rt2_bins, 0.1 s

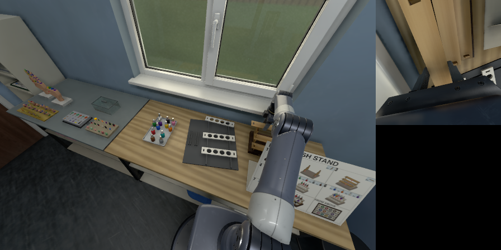R 725 -105 147, 0 0 -100, -100 0 0, 47. Base. Camera 16 179 810, 63 22 -75, 32 -95 0

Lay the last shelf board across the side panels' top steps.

0 129 119 127 128 128 127 157 128 128 128
